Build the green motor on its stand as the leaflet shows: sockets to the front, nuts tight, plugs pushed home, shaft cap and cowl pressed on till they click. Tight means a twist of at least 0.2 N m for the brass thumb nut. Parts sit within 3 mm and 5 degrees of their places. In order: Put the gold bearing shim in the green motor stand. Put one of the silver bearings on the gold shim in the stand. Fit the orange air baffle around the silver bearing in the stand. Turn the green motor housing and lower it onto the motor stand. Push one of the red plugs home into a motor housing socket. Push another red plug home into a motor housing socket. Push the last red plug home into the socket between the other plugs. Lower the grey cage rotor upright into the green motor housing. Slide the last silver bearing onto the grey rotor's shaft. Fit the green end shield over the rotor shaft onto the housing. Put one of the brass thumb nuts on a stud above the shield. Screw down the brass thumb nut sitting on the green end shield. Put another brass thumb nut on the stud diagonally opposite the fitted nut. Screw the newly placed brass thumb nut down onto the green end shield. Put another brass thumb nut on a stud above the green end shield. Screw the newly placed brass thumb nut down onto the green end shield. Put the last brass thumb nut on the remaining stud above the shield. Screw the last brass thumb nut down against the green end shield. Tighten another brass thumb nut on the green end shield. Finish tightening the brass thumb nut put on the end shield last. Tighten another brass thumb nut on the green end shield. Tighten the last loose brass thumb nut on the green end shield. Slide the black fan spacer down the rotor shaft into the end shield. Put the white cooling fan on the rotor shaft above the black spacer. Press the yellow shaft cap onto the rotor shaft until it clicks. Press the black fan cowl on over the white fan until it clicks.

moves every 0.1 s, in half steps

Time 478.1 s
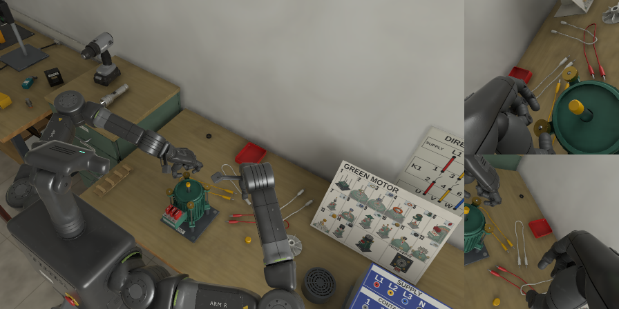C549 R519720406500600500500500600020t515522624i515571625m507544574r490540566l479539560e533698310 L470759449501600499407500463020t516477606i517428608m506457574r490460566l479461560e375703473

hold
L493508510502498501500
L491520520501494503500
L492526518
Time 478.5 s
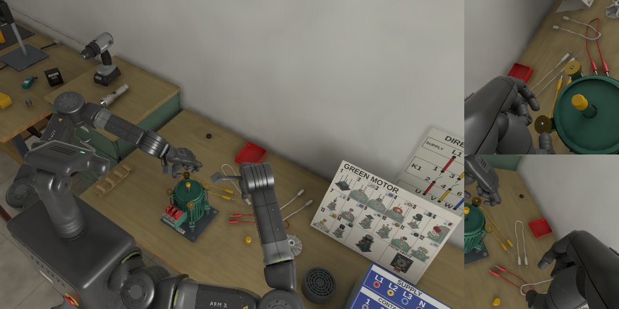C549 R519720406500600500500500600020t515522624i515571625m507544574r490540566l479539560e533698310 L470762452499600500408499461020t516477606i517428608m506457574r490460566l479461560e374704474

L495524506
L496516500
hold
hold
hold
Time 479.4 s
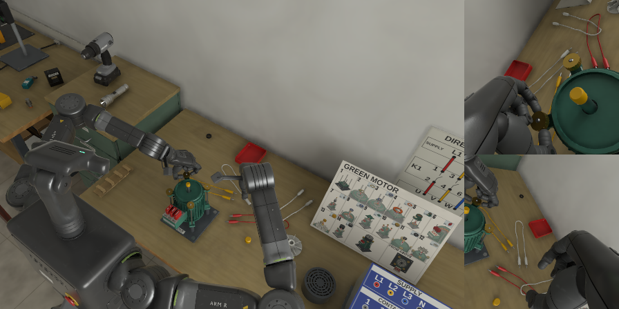C549 R519720406500600500500500600020t515522624i515571625m507544574r490540566l479539560e533698310 L469765452499600500408499460013t517473606i518433608m506457574r490460566l479461560e374706474

Li500505500
Lt499504500i500505500
Lt500498499i501504498
Lt501486494i503513492m500500497r500499498l500500498
L496498498t503476489i505521486r500500497
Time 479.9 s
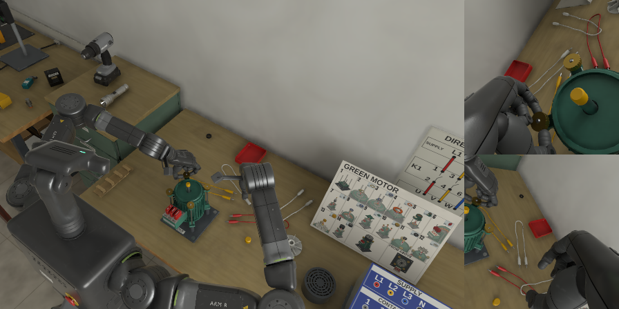C549 R519720406500600500500500600020t515522624i515571625m507544574r490540566l479539560e533698310 L469765452499600500408499460010t517472606i518438607m506457574r490460565l479461559e374706474

Lt503476488i505522485m500500497r500500497l501500497
Lt503475487i505524485m500500497r500500497
Lm500500497r500500497l501499498
Lm500500497r500500497l500500498
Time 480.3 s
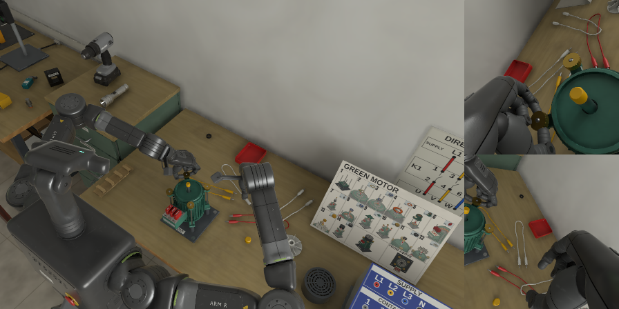C549 R518720406500600500500500600020t515522624i515571625m507544574r490540566l479539560e533698310 L469765452499600500408499460008t517470606i518438607m507457569r490460562l479460556e374707474

Lm500500497r500500497l500500498
hold
L498498499500508500500m500500497r500499497l500499498
L498498499500522500500
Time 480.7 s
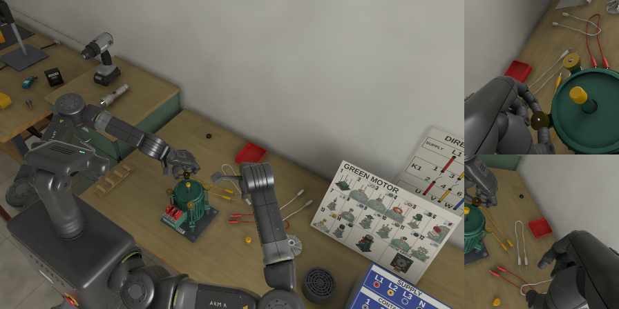C549 R518720406500600500500500600020t515522624i515571625m507544574r490540566l479539560e533698310 L469765452499600500407499462008t517470606i518438607m507456566r490460559l479460554e374707474

L500498500500534500500
L498498499500538500500m500499498r499499499l500499498
L498498499500538500500e488500501
L498498499500538500500
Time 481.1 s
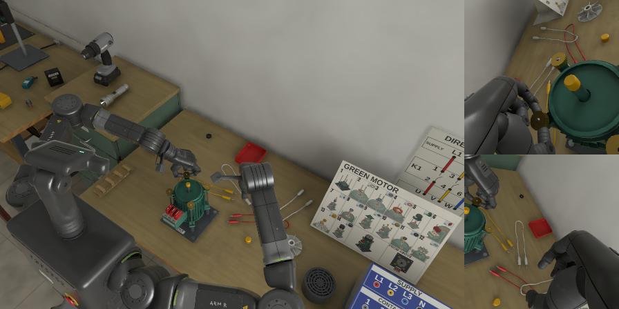C549 R518720406500600500500500600020t515522624i515571625m507544574r490540566l479539560e533698310 L469765452499600500401499487008t517469606i518437607m507456563r490459557l478459551e371707474

L498498499500530500500m500499499r500498499
L498498499500516500500
hold
hold
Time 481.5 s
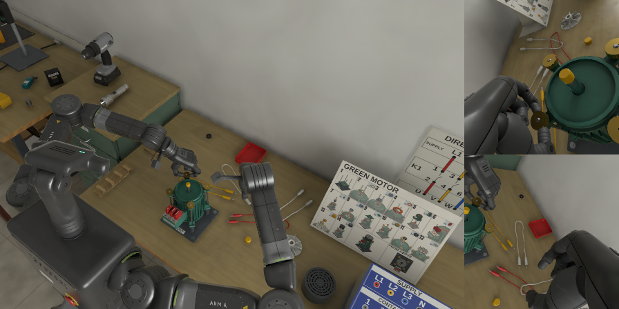C549 R518720406500600500500500600020t515522624i515571625m507544574r490540566l479539560e533698310 L469765452499600500400499501008t518469606i518437607m507455563r490457556l478458551e370708475

L498498499500514500500
L499498497500528500500
L499498497500534500500
L498498499500536500500
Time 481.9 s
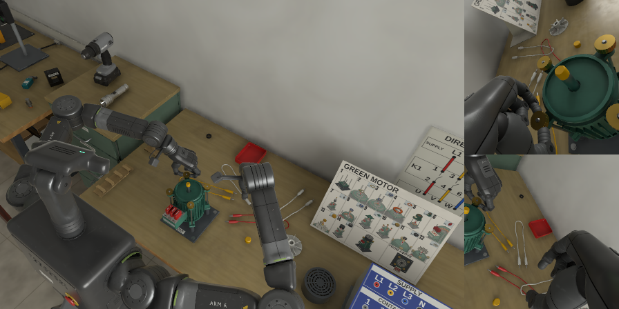C549 R518720406500600500500500600020t515522624i515571625m507544574r490540566l479539560e533698310 L470765452499600500401499516008t518469606i518438607m507455563r490457556l478458551e370710475

L498498499500536500500e506514501
L499498497498534499500
L499498497498522499500
hold
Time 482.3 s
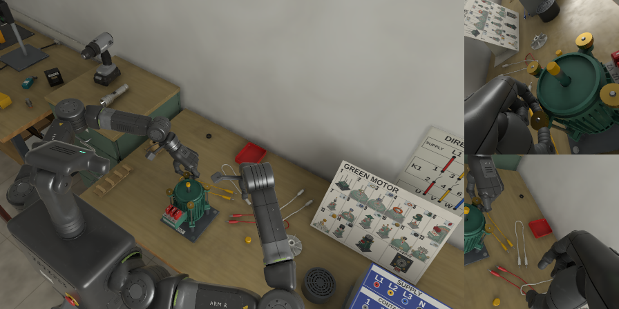C549 R518720406500600500500500600020t515522624i515571625m507544574r490540566l479539560e533698310 L470765452500600500407500538008t518469606i518438607m507455563r490457556l478458551e372713475

hold
hold
Lt501487493i503514493
Lt501500500i500501500
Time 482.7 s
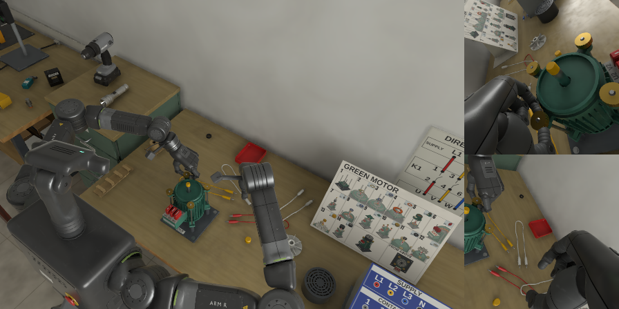C549 R518720406500600500500500600020t515522624i515571625m507544574r490540566l479539560e533698310 L470765452500600500408500538009t518469606i518437608m507455563r490457556l478458551e372713475

Lt500501500i499500500
Lt500502500i499499500
Lt500502499i500499499
L498498499t500503500i500498499
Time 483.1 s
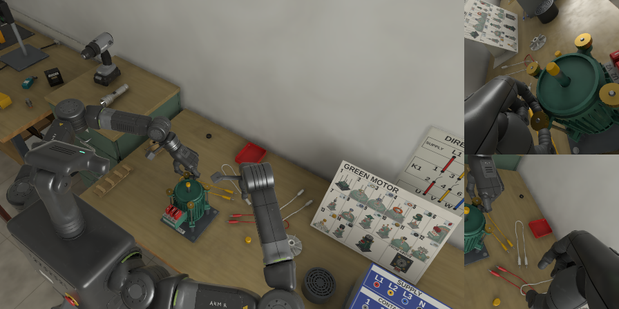C549 R518720406500600500500500600020t515522624i515571625m507544574r490540566l479539560e533698310 L470765452500600500408500538012t517472607i517435608m507455563r490457556l478458551e372713475

Lt499508501i499493499m500501504r500502503l500501503
Lt499508501m500502507r500503504
Lt499504499m500502507r500502506l501502506
Lt500499499m500500507
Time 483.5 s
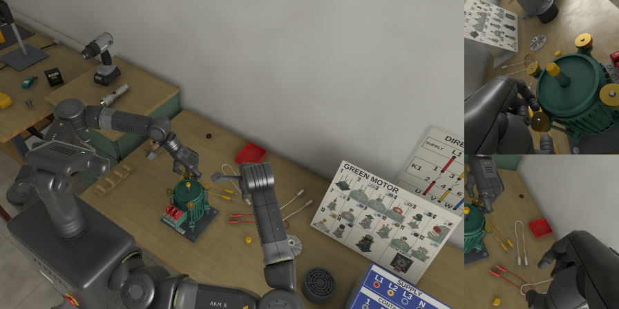C549 R519720406500600500500500600020t515522624i515571625m507544574r490540566l479539560e533698310 L470764452499600500408500538022t517480607i517429607m507457569r490460560l478460554e372713475

Ll500500503
Li500500501m500500503r500500502l500500502
Lm500500502r500500502l500500502
Lr500500502
Lr500500502
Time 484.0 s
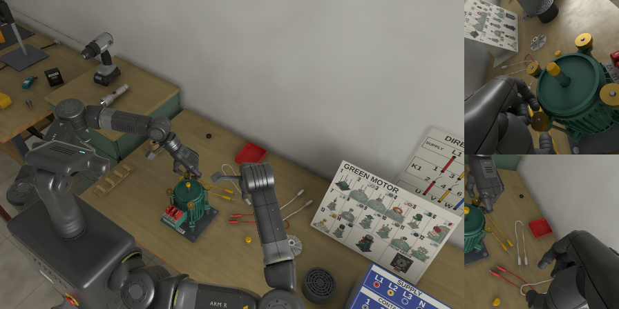C549 R519720406500600500500500600020t515522624i515571625m507544574r490540566l479539560e533698310 L470765452499600500408500538020t517478606i517428608m507456574r490459564l478461559e372713475

L496498500503484499500
L496498500503456499500
L496498500500434500500e493460497
L496498498500426500500
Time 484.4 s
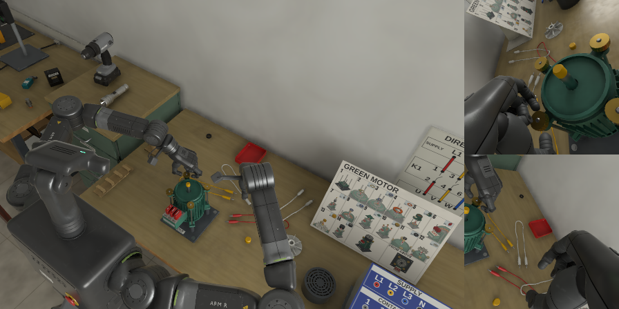C549 R518720406500600500500500600020t515522624i515571625m507544574r490540566l479539560e533698310 L469765452499600500401499513020t517478606i517428608m507456574r490460566l478461559e370709475

L496498498501424498500
L498498499501424498500
L497496501501442498500
L498496499500470500500
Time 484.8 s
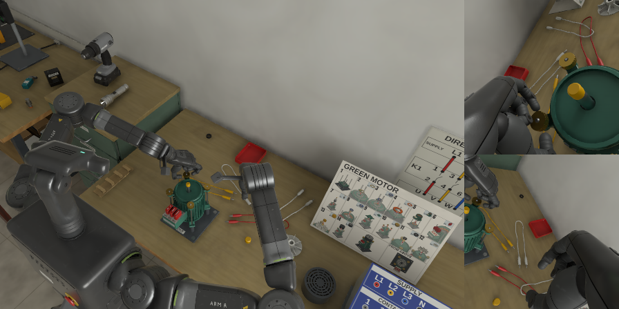C549 R519720406500600500500500600020t515522624i515571625m507544574r490540566l479539560e533698310 L469765452500600501407500464020t517478606i517428608m507456574r490460566l478461559e374705474

hold
L498498499
hold
Lt501495500i501505500
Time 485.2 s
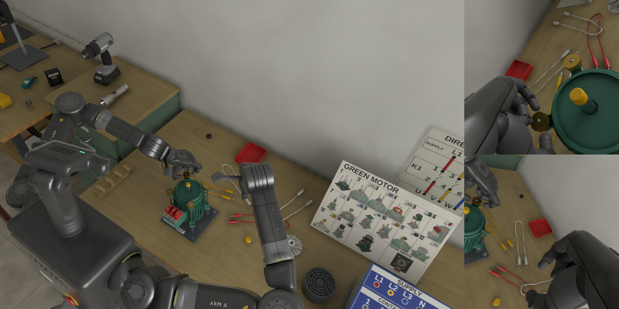C549 R518720406500600500500500600020t515522624i515571625m507544574r490540566l479539560e533698310 L469765452499600500408500460020t517478606i517428608m507456574r490460566l478461559e375704474

hold
Li500505500
Lt500498500i500505500
Lt499503500i500505500
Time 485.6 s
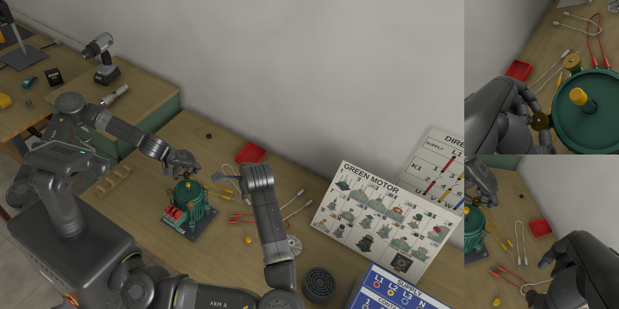C549 R518720406500600500500500600020t515522624i515571625m507544574r490540566l479539560e533698310 L469765452499600501408499460013t517473607i517435608m507456574r490460566l478461559e375704474

Li501505500
Lt500497498i501505497
Lt502484494i503514492m500500497r500500498l501500498
Lt503475489i505521486r500500497
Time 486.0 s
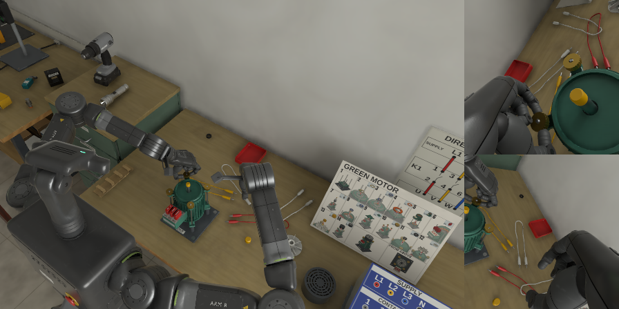C549 R519720406500600500500500600020t515522624i515571625m507544574r490540566l479539560e533698310 L470765452499600500408499460010t517472605i518438607m507456573r490460565l479461558e375704474

Lt503475488i505522485m500500497l501500497
Lt503475487i505524484m500500497r500500497
Lm500500497r500500497l500500498
Lm500500497l500500498
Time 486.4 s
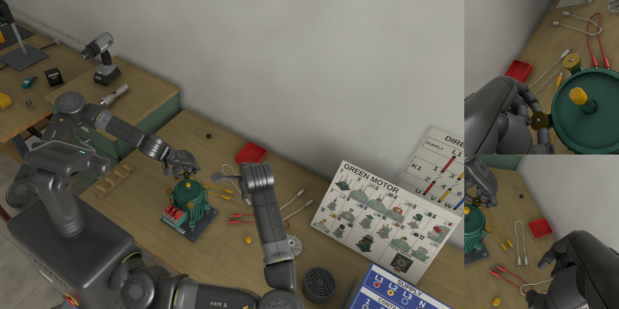C549 R518720406500600500500500600020t515522624i515571625m507544574r490540566l479539560e533698310 L469765452499600500408499460008t517470606i518438607m507456569r490460561l479460555e375705474

Lm500500497r500500497l500499498
hold
L498498499501506498500t504476486m500500497r500499497l500499498
L498498499500520500500
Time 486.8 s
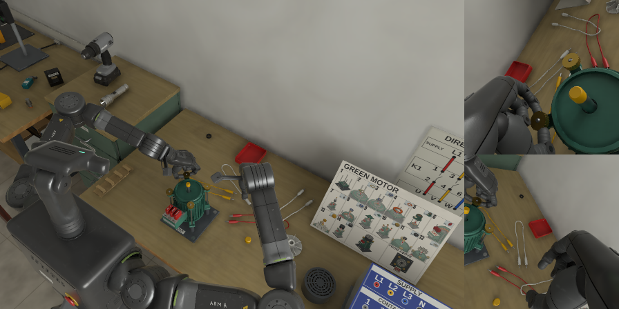C549 R518720406500600500500500600020t515522624i515571625m507544574r490540566l479539560e533698310 L469765452500600501407500463008t517470606i518438607m507456566r490459558l479459553e374705474

L498498499500530500500m500500497l500499498e487494501
L500498500498532499500
L498498499498532499500m500499498r500499499
L499498497500532500500
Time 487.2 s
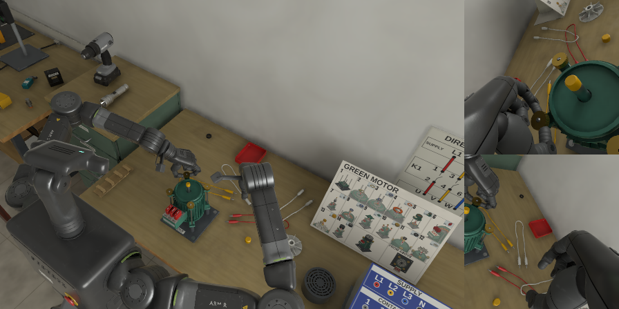C549 R518720406500600500500500600020t515522624i515571625m507544574r490540566l479539560e533698310 L469765452500600500401500486008t519469606i518438607m507456563r490458557l478458551e371704474

L499498497500532500500
L499498497500532500500t501476486r499499499
L499498497500526500500
hold
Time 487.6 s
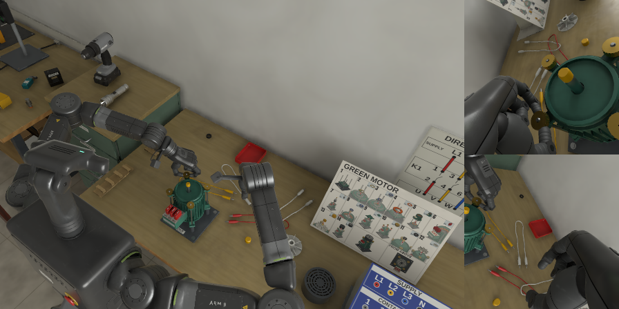C549 R518720406500600500500500600020t515522624i515571625m507544574r490540566l479539560e533698310 L470765452500600500400500506008t519470606i518438607m507455563r490458556l478458551e370706474

hold
hold
hold
hold
hold
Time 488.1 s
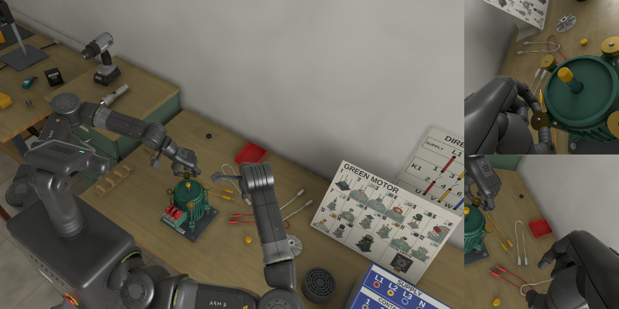C549 R518720406500600500500500600020t515522624i515571625m507544574r490540566l479539560e533698310 L470765452500600500400500506008t518469606i518438607m507455563r490458556l478458551e370706474

L498498499500512500500
L498498499500526500500
L499498497500530500500
L499498497500530500500
